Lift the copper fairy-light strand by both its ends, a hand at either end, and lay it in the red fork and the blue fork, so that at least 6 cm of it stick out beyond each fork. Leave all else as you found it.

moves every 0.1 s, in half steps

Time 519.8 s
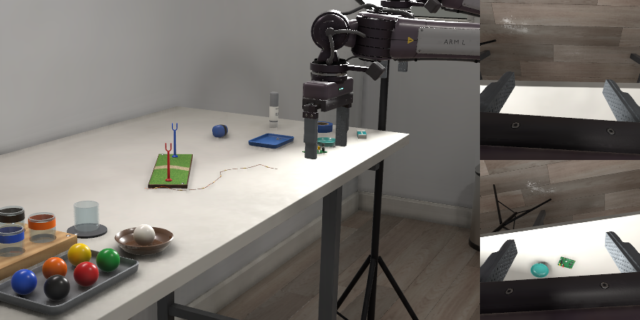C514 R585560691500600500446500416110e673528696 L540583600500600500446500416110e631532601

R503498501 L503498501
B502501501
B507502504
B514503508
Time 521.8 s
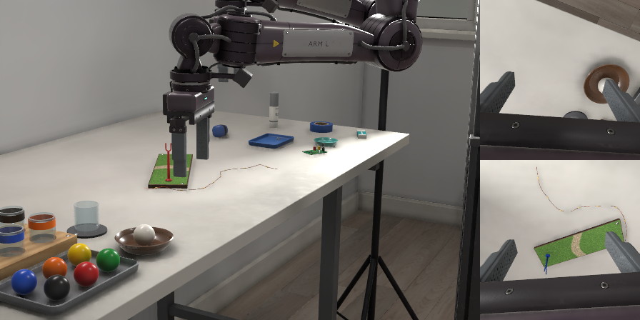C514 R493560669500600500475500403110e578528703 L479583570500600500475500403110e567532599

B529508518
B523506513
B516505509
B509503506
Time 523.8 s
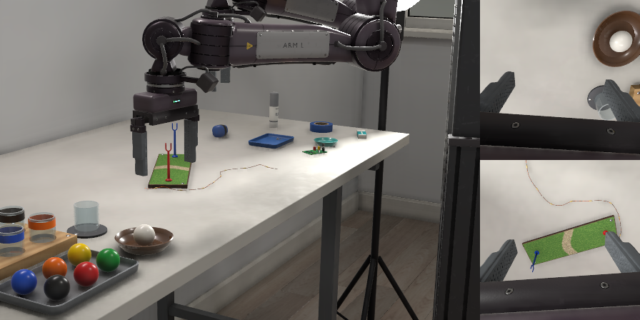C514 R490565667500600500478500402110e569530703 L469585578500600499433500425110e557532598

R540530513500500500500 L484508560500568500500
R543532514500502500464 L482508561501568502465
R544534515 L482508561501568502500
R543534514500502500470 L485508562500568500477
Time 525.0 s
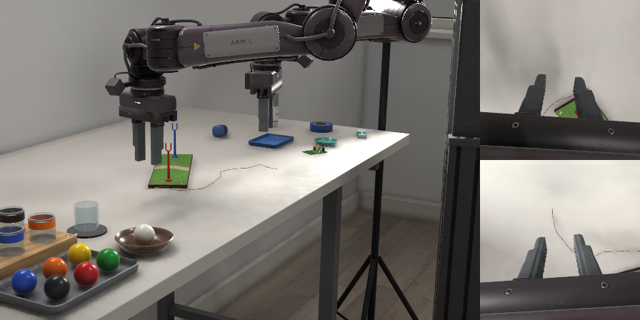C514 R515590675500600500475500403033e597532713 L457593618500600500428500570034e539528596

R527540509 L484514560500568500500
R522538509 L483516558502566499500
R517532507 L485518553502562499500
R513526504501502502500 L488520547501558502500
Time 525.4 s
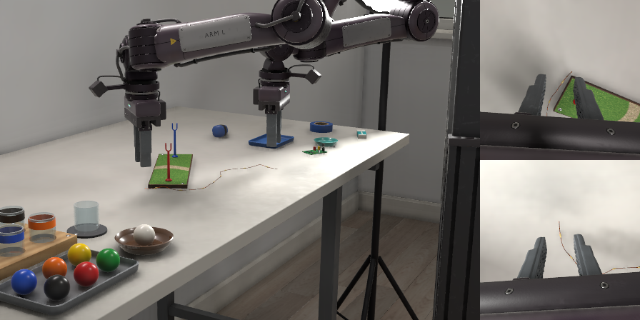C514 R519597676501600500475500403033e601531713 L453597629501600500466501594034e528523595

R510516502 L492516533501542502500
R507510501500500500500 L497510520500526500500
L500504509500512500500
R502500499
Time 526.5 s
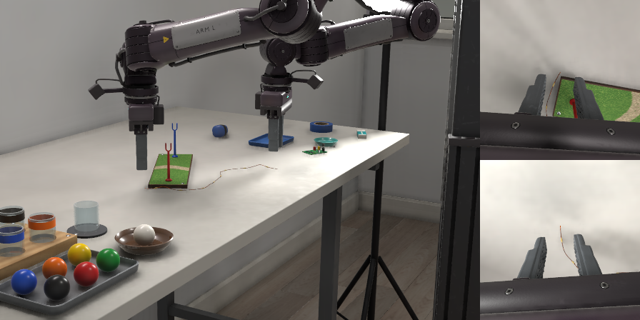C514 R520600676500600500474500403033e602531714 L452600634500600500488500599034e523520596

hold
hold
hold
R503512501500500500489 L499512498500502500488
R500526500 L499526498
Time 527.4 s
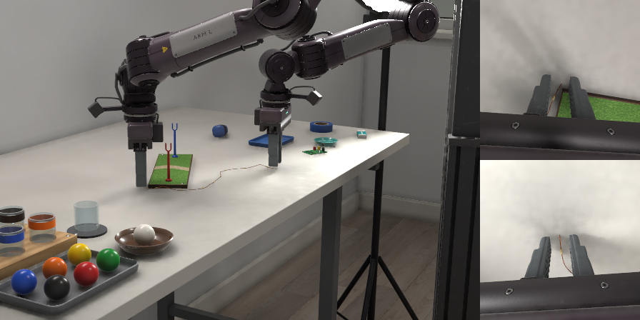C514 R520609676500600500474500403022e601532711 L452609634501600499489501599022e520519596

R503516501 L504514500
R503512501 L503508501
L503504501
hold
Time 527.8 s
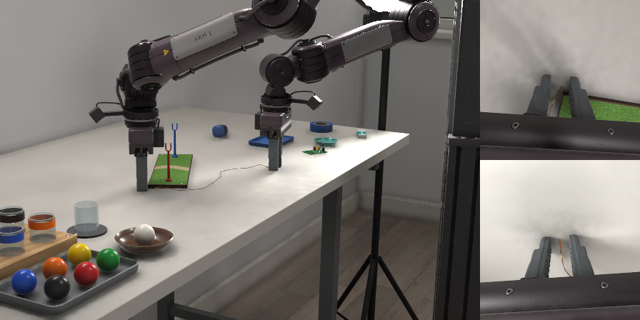C514 R520611676500600500474500403022e600532710 L452611633500600500489500599022e520518597

hold
R501502502500500500494 L503500501500498500495
R501504502500500500478 L504502500500498500478
hold
hold
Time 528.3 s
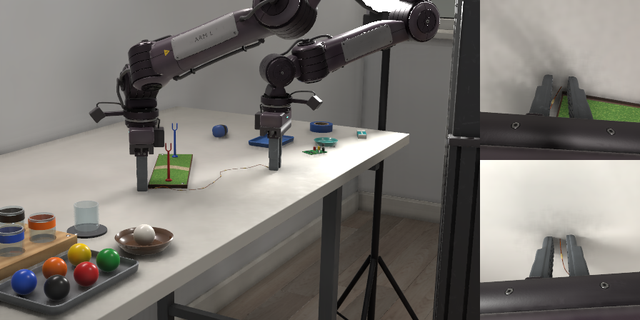C514 R520611676500600500474500403008e600532710 L452612634500600500488500599011e520518597

hold
R504504498 L504502498
hold
hold
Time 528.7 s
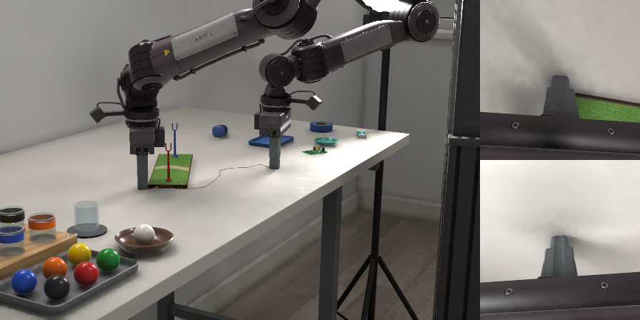C514 R520611676500600500474500403000e600532710 L452612634500600500488500599000e520518597

R504496498 L500484496
R503486501500498500500 L496464493e512506492
R495468507500492500500 L496438493501494502500
R490458516500482500500 L503420492500486500500
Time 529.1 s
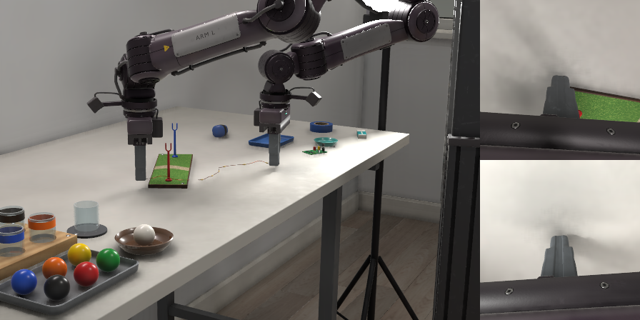C514 R519608677500600500477500403000e601532711 L451604633500600500486500599000e523520595

R479454533500466500500 L501412484500474500500
R466452547500452500500 L500416478500462500500
R453452553500444500500 L501436472499454498500
R449454554500442500500 L504456473499452498500
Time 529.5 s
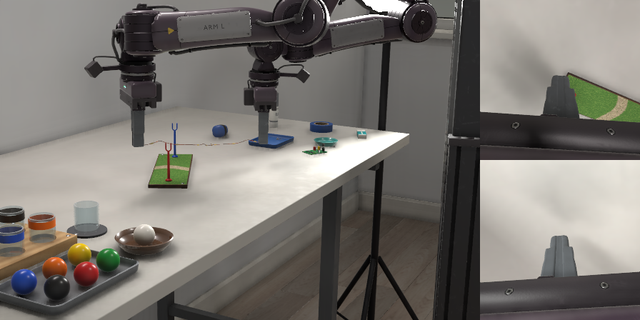C514 R512598686500600500511500401000e599532712 L451587628499600500460500592000e528523599

R447456554500440500500 L509470473499452498500
R445454551500440500500 L511478474500452500500
R443456550500440500500 L515484477500452500500
R439458547500440500500 L518490477500452500500
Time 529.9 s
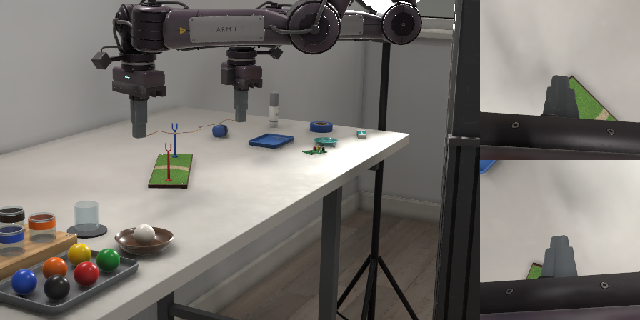C514 R499588698500600500554500416000e589533707 L453582622500600500430500571000e534526603

R436466547500440500500 L519494481500452500500
R433474544500442500500 L521498484500454500500
R429486541500442500500 L525502487500454500500
R427496538501440502500 L528506488497452499500
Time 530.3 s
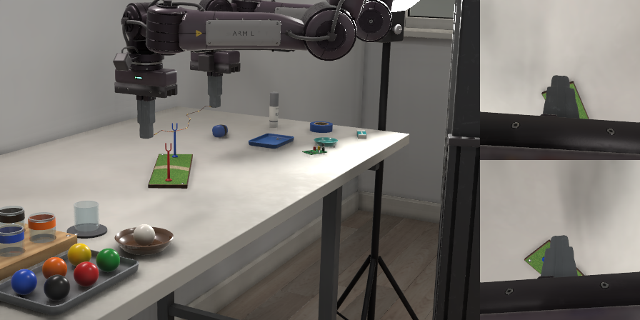C514 R486583706500600499583499444000e572531705 L456582618500600501411499545000e541529604

R430504534501442502500 L529508492497454499500
R432510530501446502500 L529510494500458500500
R442512523500454500500 L526514498501464502500
R456512516500466500500 L520514499500472500500
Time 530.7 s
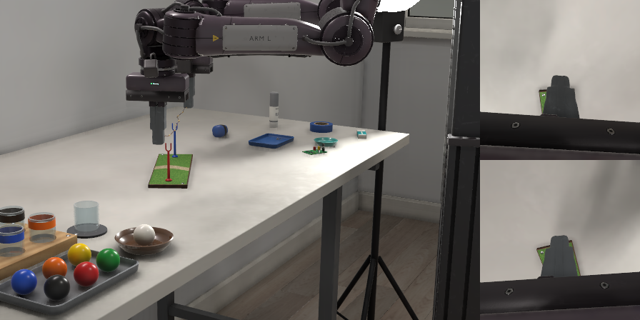C514 R468585714501600500599499489000e556526712 L463584617500600500400500509000e548531603

R471510508501476502500 L513512500500482500500
R481510507501484502500 L512510501500488500500
R492506506 L509506500
hold
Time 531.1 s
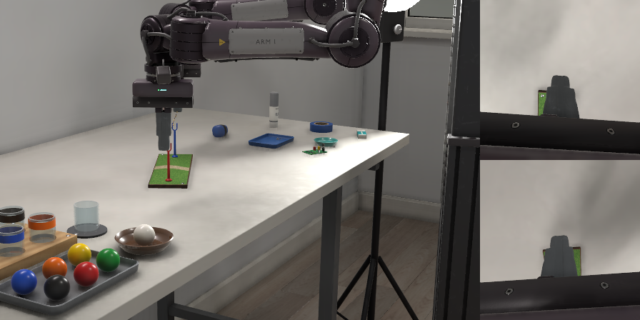C514 R463587716501600500600499502000e550522716 L465587617500600500400500499000e551531602

R503498501
hold
R503500501 L502500499
R503508501 L499510498
R503518501 L499518498
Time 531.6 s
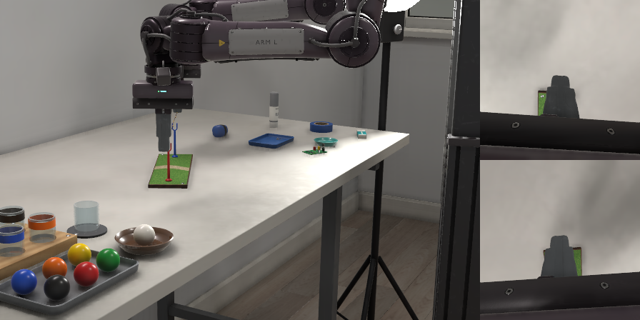C514 R463588716500600500600500502000e550522716 L465587617500600500400500499000e550531601

R503524501 L502524499
R503526501 L502526499
R506522499500508500500 L497524499500508500500
R511518499500518500500 L488520499500520500500
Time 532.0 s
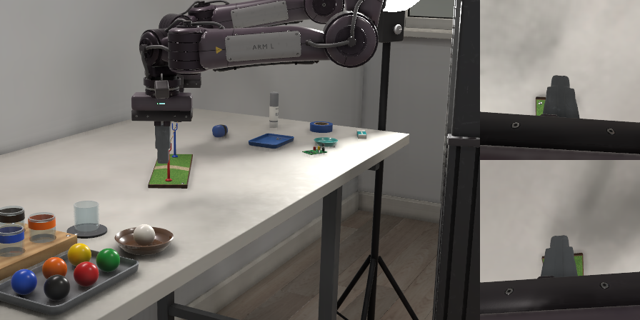C514 R464594716501600500600499499000e550522718 L464594617500600500400500501000e549531598

R517512498501530502500 L479510502500534500500
R521504498501540502500 L469502505500544500500
R525498496500546500500 L466498509501550502500
R526498493500548500500 L465496511501554502500
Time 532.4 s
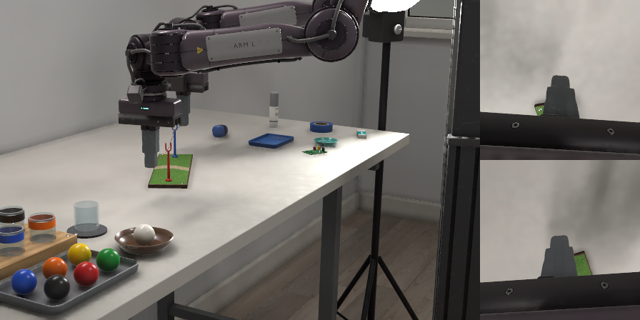C514 R467596715500600500595500470000e555525716 L457596618500600500405500533000e540529595

R523500493500542500500 L471496513500546500500
R518500495500532500500 L480498510500534500500
R510498497500518500500 L492498506500520500500
hold
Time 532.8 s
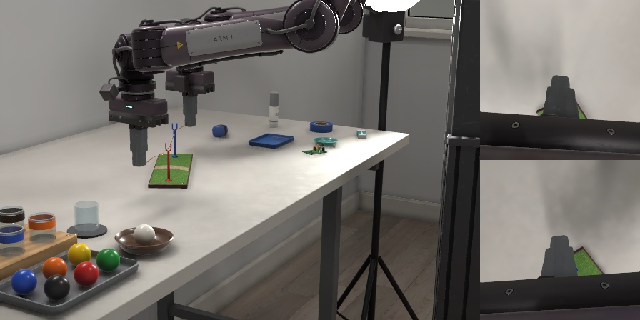C514 R471596714500600500585500448000e560527713 L452596620501600500418501557000e532525594

hold
hold
R503498501500498500540 L501498502501500502540
R503498501500498500540 L501498502501500502540
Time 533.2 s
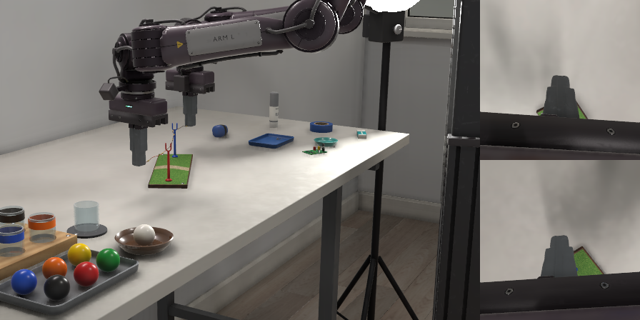C514 R471596714500600500586500448000e560527713 L452596620500600500418500557000e532525594

R503498501500500500540 L503498501500500500540
R502498499500500500540 L504498500500500500540
R502500499500500500540 L503498501500500500540
R503500501500500500527 L502498499500498500540
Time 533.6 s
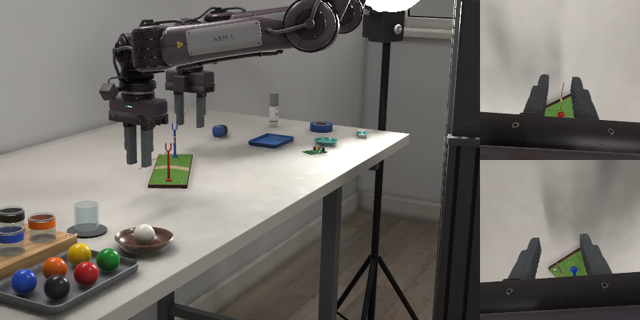C514 R471596714501600500585500448055e559527713 L452596620500600500418500557034e532525594

R503498501 L502498499500500500534
hold
hold
hold
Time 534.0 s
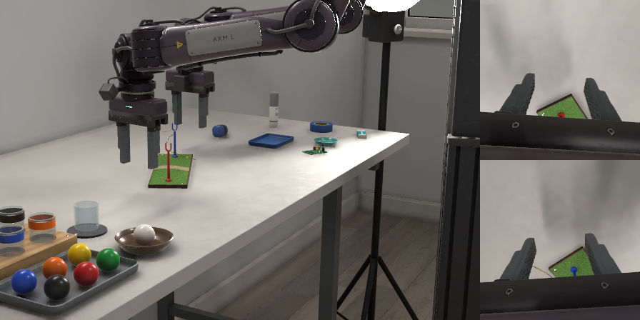C514 R471596714501600500585500448060e559527713 L452596620500600500418500557061e532525594

R505494504 L501492497
R508482512 L495482491
R513466516 L491466487
R514452518 L491450482
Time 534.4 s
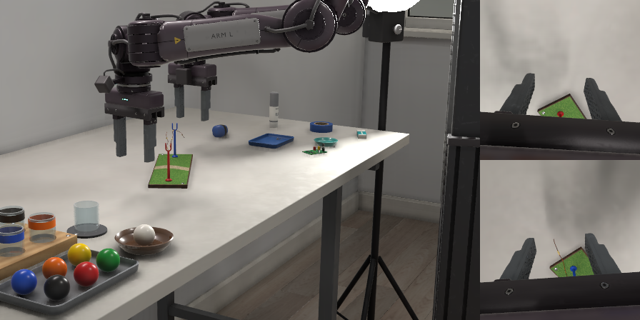C514 R472590716500600500586500448060e561528713 L450590618500600500418500557061e531525595

R514442518 L492440484e497498529
R512440514 L494438488e496498536
R507448510500500500500 L499448494
R505464504 L501462497
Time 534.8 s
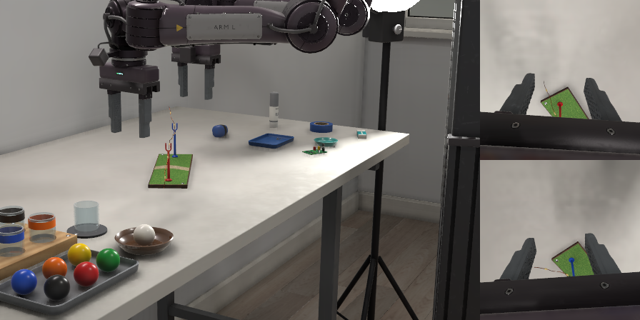C514 R474579719500600500586500448060e563528709 L449579615500600501418500557061e532525603

R504478503 L499478498
hold
L502496499
hold
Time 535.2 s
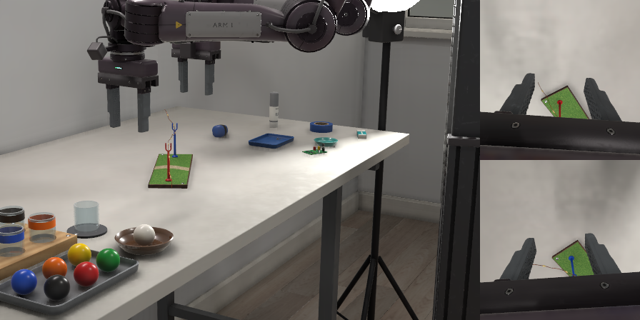C514 R474577719500600500585500448060e562528708 L449577615500600500418500557061e531525605

hold
hold
hold
hold
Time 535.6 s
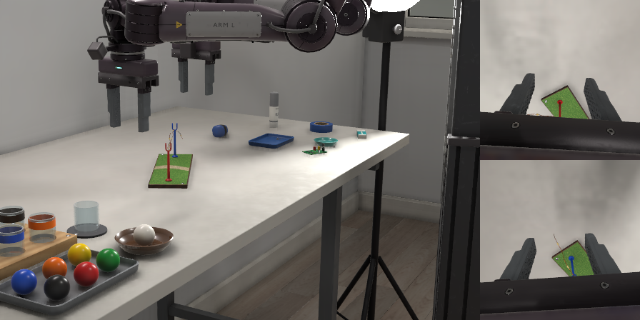C514 R474577719500600500585500448060e562528709 L449577615500600500418500557061e531525605

hold
hold
hold
hold
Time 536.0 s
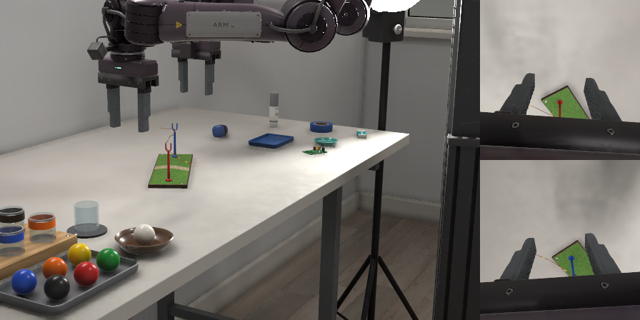C514 R474577719500600500585500448060e562528709 L449577615500600500418500557061e531525605

hold
hold
hold
hold
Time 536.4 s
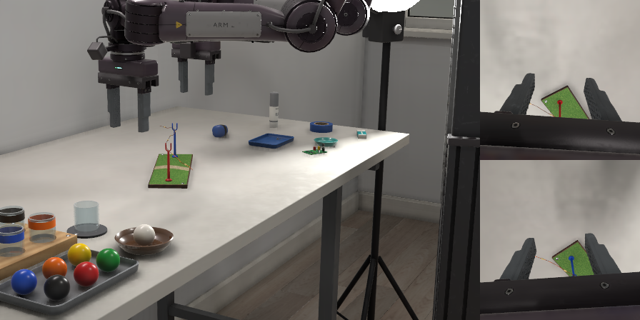C514 R474577719500600500585500448060e562528709 L449577615500600500418500557061e531525605

hold
hold
hold
hold
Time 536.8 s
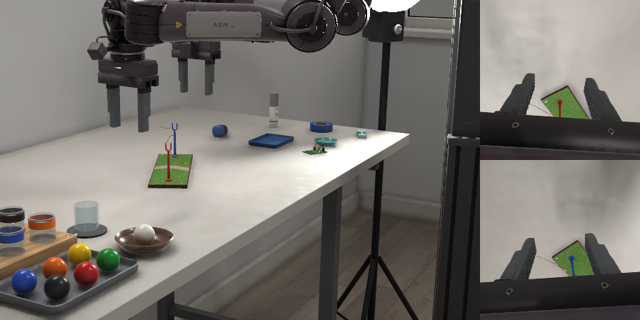C514 R474577719500600500585500448060e562528709 L449577615500600500418500557061e531525605

hold
hold
hold
hold
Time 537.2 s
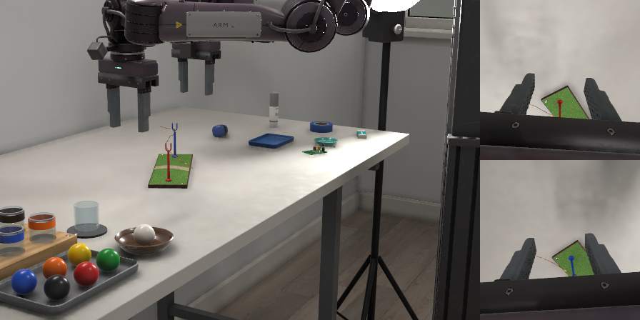C514 R474577719500600500585500448060e562528709 L449577615500600500418500557061e531525605

done
